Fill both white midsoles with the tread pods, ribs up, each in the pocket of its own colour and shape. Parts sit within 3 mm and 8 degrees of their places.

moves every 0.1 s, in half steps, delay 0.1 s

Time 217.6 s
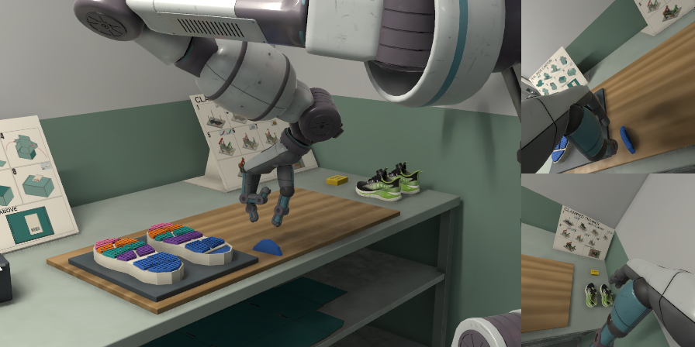C514 R595557682500600500469500595119t521486652i530630654m506630655e707548634 L499615601498600496586500449019t522469653i522414655m509446592e437507536

hold
hold
hold
hold
hold
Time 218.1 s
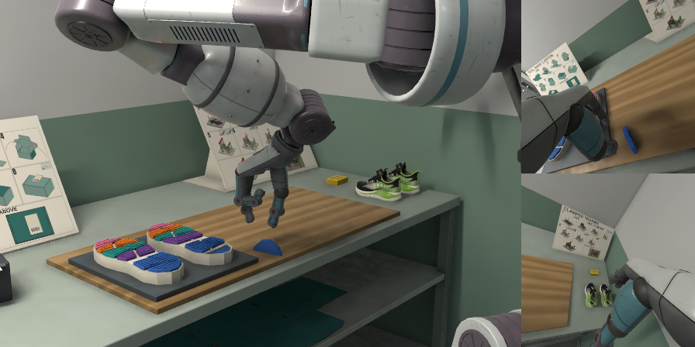C514 R595557683500600500469500595119t521486652i530630654m506630655e707548634 L498615600500600500586500449019t522469653i522414655m509446592e435508532

hold
L499500498
hold
hold
hold
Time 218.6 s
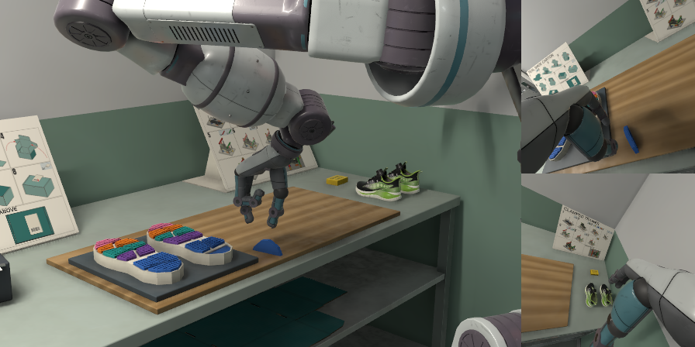C514 R595557682500600500469500595119t521486652i530630654m506630655e707548634 L498615599500600500586500449019t522469653i522414655m509446592e435508532

hold
Lt500504501i500495501
Lt500516503i499481502
Lt500532501i499468500
Lt500535499i499467498
Lt500527496i500476496
Lt500516497i500487497
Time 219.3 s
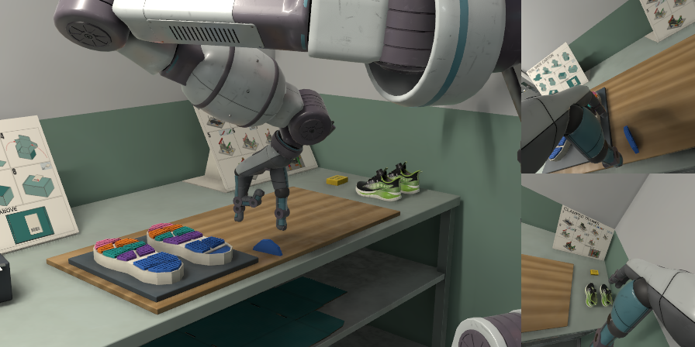C514 R595557682500600500469500595119t521486652i530630654m506630655e707548634 L498615599500600500586500449070t521503655i521379655m509446592e435508532

hold
hold
hold
L501502502t500495501i500502500e500508497
L502504503t500492502i500505502e499516496
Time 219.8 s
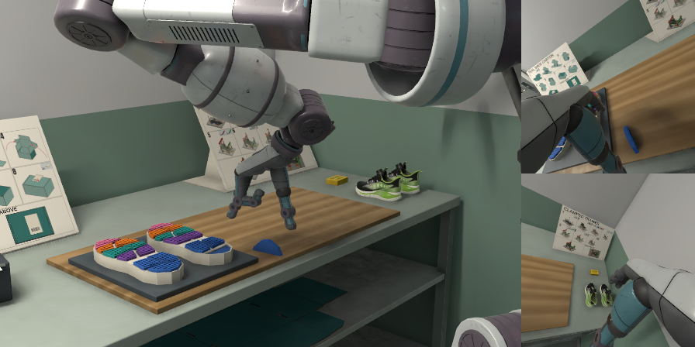C514 R595557682500600500469500595119t521486652i530630654m506630655e707548634 L498615599500600500586500449084t521513652i521371653m509446592e435509531

L504504505t500489501i500508501e498518497
L504506505t500489500i500508500e498520497
L504504505t500489500i500509500e496518495
L504502505t500490500i500509500e498518494
L502504503500502500500t500490500i500510500e498518494
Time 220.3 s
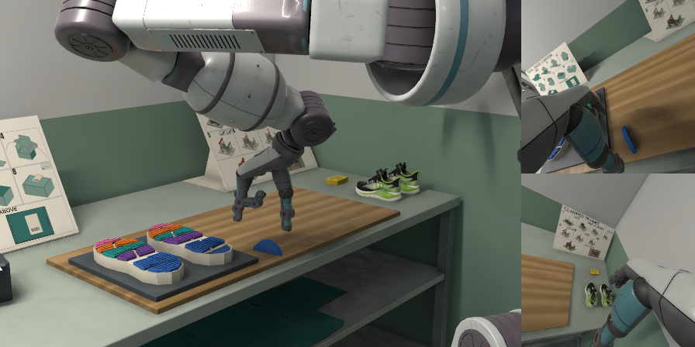C514 R595557682500600500469500595119t521486652i530630654m506630655e707548634 L499616600500600500586500449061t522497653i521385655m509446592e435514531

L501504504t500491497i500511498e499516496
L503508508t501490491i501511492e501512504
L507510510t502490485i502510487
L508510511t502491483i502509484
L508510511t501493488i502509488
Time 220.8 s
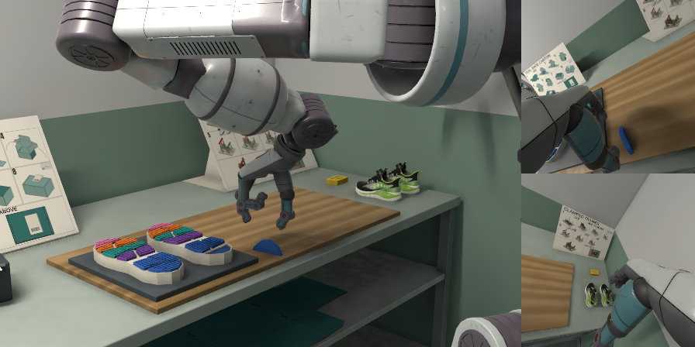C514 R595557682500600500469500595119t521486652i530630654m506630655e707548634 L500618602500600500586500448035t523480642i523403644m509446592e436517533

L507508512t501493494i502509494
L507506512500502500500t500491498i501510498
L507502512t500491500i501510500
L508500511i501505500
L507500510t500495500i500504500
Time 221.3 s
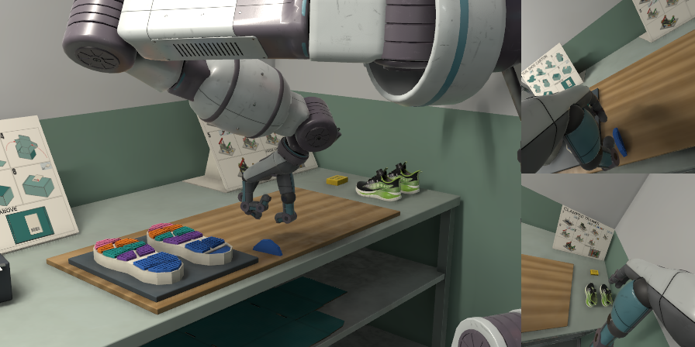C514 R595557682500600500469500595119t521486652i530630654m506630655e707548634 L502619605500600500585500448015t524468634i526418635m509446592e437517537

L507500510t500501500i500501500
L506500511t500503499i500504499m500500499
L506500511502502499500t500502500i500501500m500500501
L507500510t500497500
L507504510t500496500
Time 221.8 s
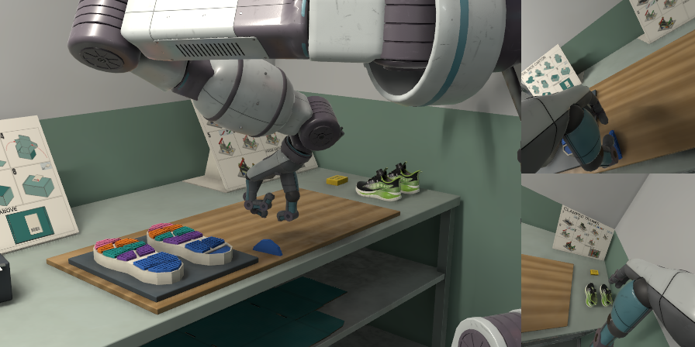C514 R595557682500600500469500595119t521486652i530630654m506630655e707548634 L504619608500600500585500447013t524467633i526422635m509446592e438518539

L506524511t500499500e508506524
L506542511t500499499i500503499m500500499
L505536506t500499500i500501500m500499500
L504516505t500499500
L501504504t500498500i500499500
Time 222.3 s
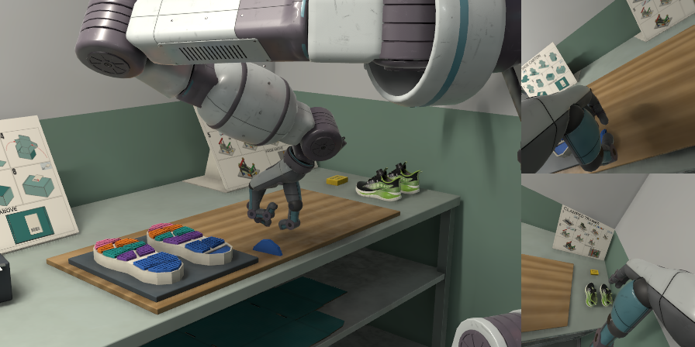C514 R595557683500600500469500595119t521486652i530630654m506630655e707548634 L505626610500600500585500447009t524464633i526423635m509446593e440521544

L502504503500502500500i500499500
L504506502
L502506503
L502506503
L502506503t500499500i500502500m500501500
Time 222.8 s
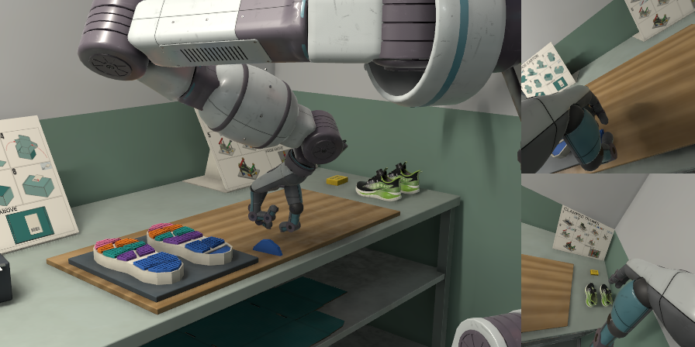C514 R595557682500600500469500595119t521486652i530630654m506630655e707548634 L506627611500600500584500446009t524463633i526422635m509445593e440522546

L499520498t500496500i500504500
L495534494t500498499i500502499m500500499
L494536489t500500501i500501500m500500499
L493526488t500498500i500501500m500499500e498522487
L493512488t500499500i500502500m500500499e495520476
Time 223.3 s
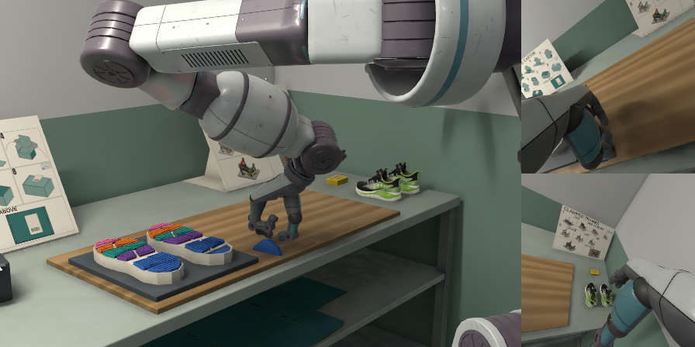C514 R595557682500600500469500595119t521486652i530630654m506630655e707548634 L505633610500600500584500446005t524461633i526424635m509446592e440526545

L492504486t500499500i500501500m500500501e492516473
L490500487e493508478
L493502488t500497499i500502499m500500499e495504484
L493500490t500499500i500500501m499500500
L493498490m500500501
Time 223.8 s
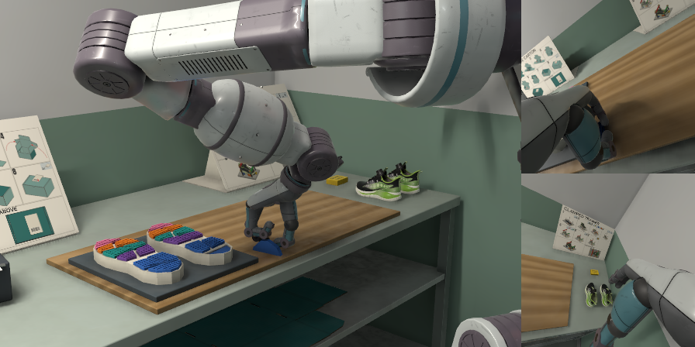C514 R595557682500600500469500595119t521486652i530630654m506630655e707548634 L503634607500600500584500446002t524458633i527426635m509446592e439528539

L493502488i500499501m500500501
L494500489
L493500490
L494496492
L498482497
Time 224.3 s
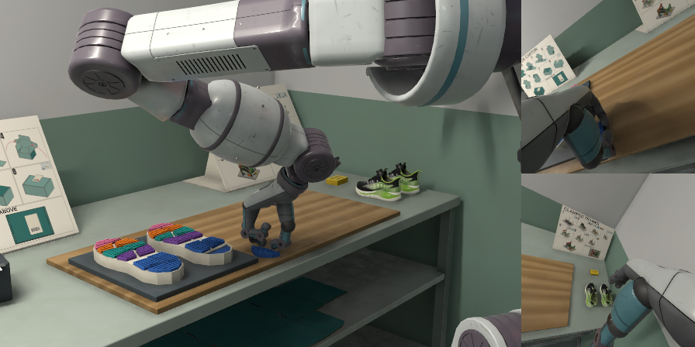C514 R595557682500600500469500595119t521486652i530630654m506630655e707548634 L501634604500600500584500446002t524458633i527425636m508446593e437528536

L501466502
L498460497
L489462486e489476473
L474462469e486474448
L463462455e481474422
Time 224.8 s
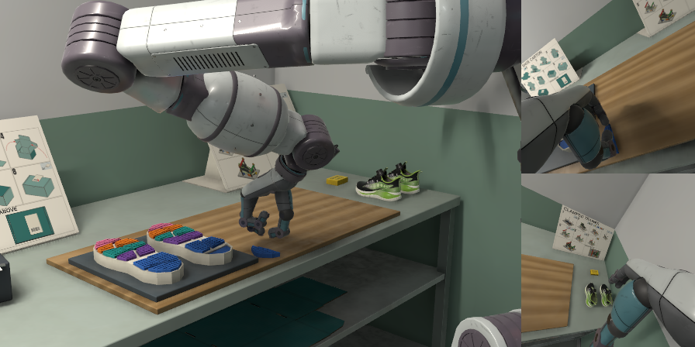C514 R595557682500600500469500595119t521486652i530630654m506630655e707548634 L500626602500600500584500446002t524458633i527425636m508446593e435523529

L455460444
L454464439
L456470445e491500382
L465476457
L474486469
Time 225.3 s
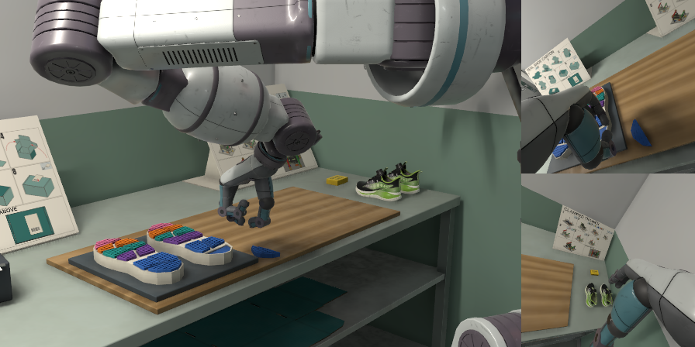C514 R595557682500600500469500595119t521486652i530630654m506630655e707548634 L488617588500600500584500446002t524458633i527425636m508446593e431520500

L484492482
L492496493
hold
L500500500
hold
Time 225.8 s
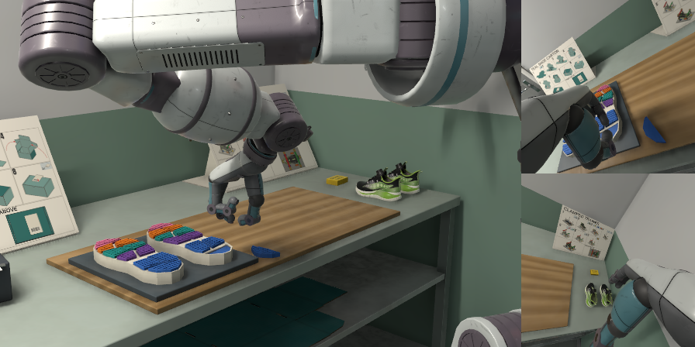C514 R595557682500600500469500595119t521486652i530630654m506630655e707548634 L486615585500600500584500446002t524458633i527425636m508446593e431520495

Lt500501500i500499499
L501500502500506500500t500505500i499495499
L504502505500514500500t500508501i499492500
L507506510500528500500t500509501i499492500
L510508513500540500500t500506500
L513510518500552500500
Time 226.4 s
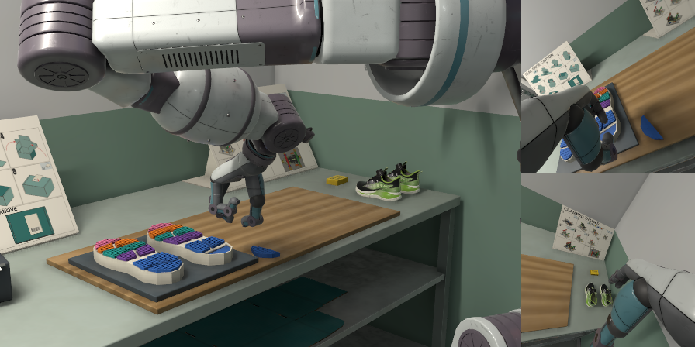C514 R595557682500600500469500595119t521486652i530630654m506630655e707548634 L487616586500600499576500435015t524467634i526417635m508446593e431520491

L517510520502562499500
L517512522502570499500
L518512524502574499500
L519514526503574498500
L519512526502574496500
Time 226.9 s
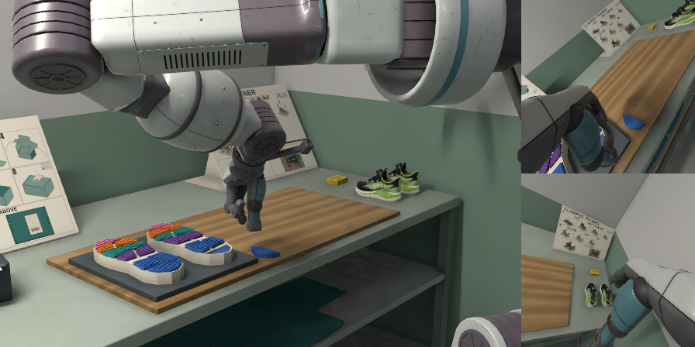C514 R595557682500600500469500595119t521486652i530630654m506630655e707548634 L491619592499600499527499404017t524468633i526416635m508446593e432519483

L517508522500572497500
L515502524500568497500
L515502524502564496500
L514500522502560496500
L513506518502552499500
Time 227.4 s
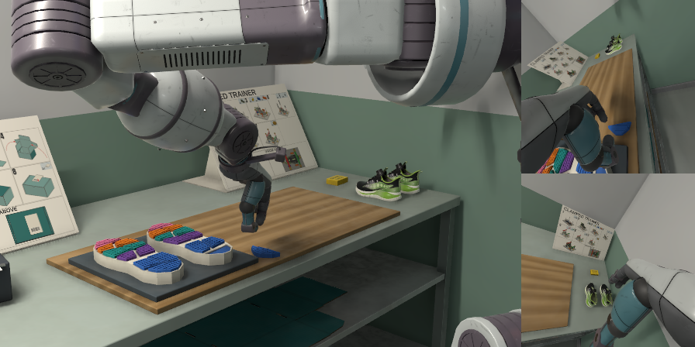C514 R595557682500600500469500595119t521486652i530630654m506630655e707548634 L496621597499600500466499406017t524468633i526416635m508446593e432518486

L512516516502544499500
L510522513499534498500
L504520509499522498500
L502512506502512499500
hold
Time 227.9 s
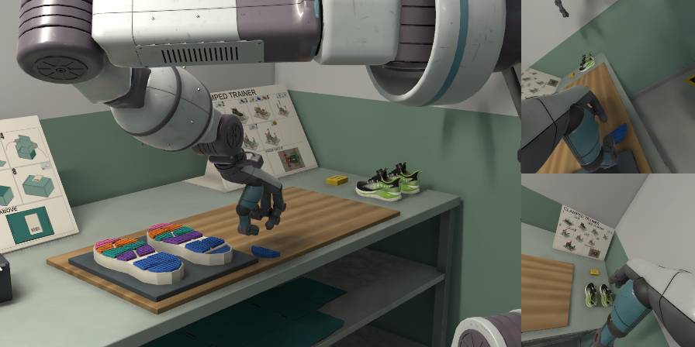C514 R595557682500600500469500595119t521486652i530630654m506630655e707548634 L498625601500600500439500421017t524468633i526416635m508446593e431517495

L502500499500500500500
hold
hold
hold
hold
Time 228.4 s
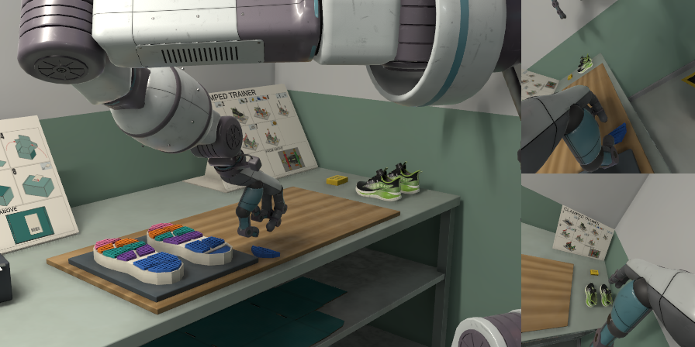C514 R595557682500600500469500595119t521486652i530630654m506630655e707548634 L498625601500600500438500421017t524468633i526416635m508446593e431517495

hold
hold
L501500502
hold
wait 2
L500512500
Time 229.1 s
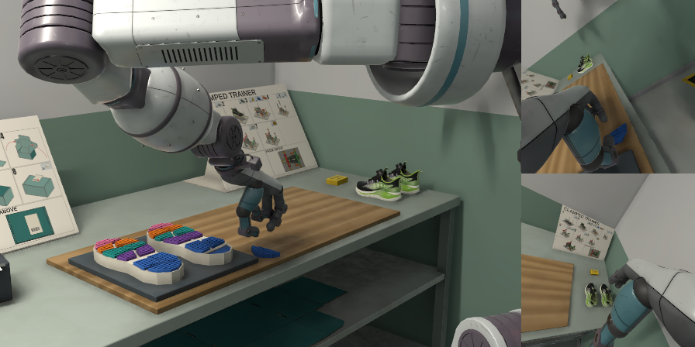C514 R595557682500600500469500595119t521486652i530630654m506630655e707548634 L499625601500600500438500421017t524468633i526416635m508446593e431517495

L500526500
L500536500500502500500
L500538500
L500532500
L500526500t500498500i500501500e501518504
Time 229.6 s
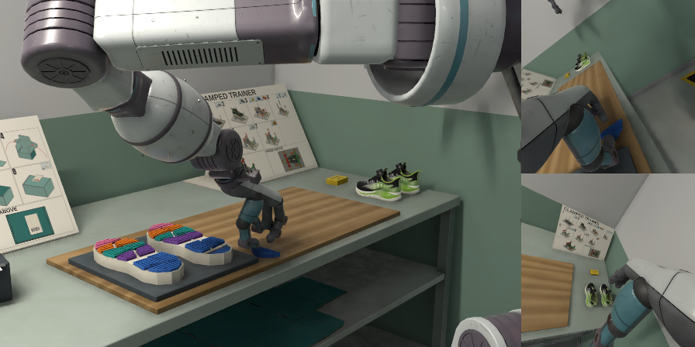C514 R595557682500600500469500595119t521486652i530630654m506630655e707548634 L499633601500600500437500422017t524468633i526416635m508446593e431519499

L500514500t500495500i500505500
L500508497
L500502500i500505500
Lt500498500i501505500
Lt500503500i500501500
Lt500500499i500502499m500500498
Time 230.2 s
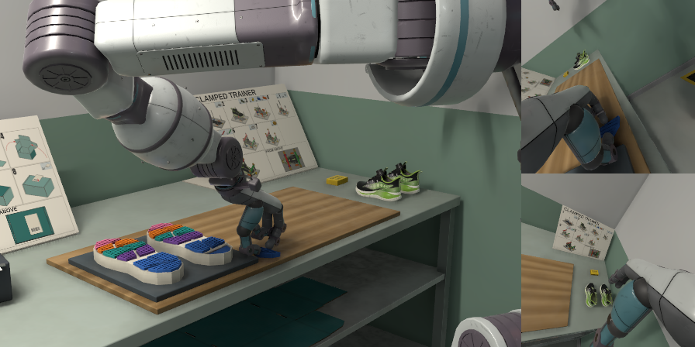C514 R595557682500600500469500595119t521486652i530630654m506630655e707548634 L499635601500600500438500422011t524465633i526421636m508446593e431521500

Lt500499499m500501496
L499490498t500497499i500503499
L499478498500498500500m500500496
L496462498500492500500t501497499i501504499m500500496
L494452495500484500500t501496499i501505499m500500496
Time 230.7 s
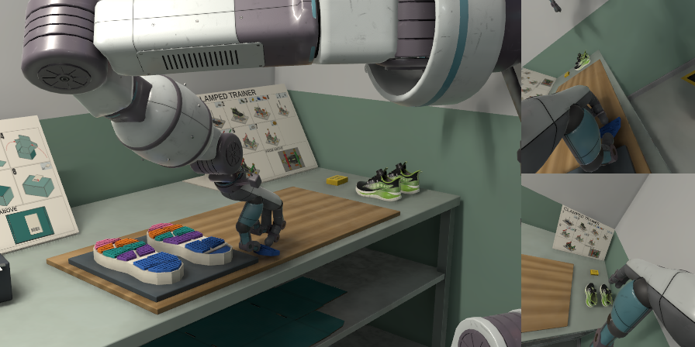C514 R595557682500600500469500595119t521486652i530630654m506630655e707548634 L498631601500600500439500421010t524465633i526422635m509446587e431520497

L486448488500470500500i501505498m500500496
L482452483500458500500t500494498i501506498m500500496
L477466480500448500500m500500496
L473480478500444500500
L472492476500438500500m500499497
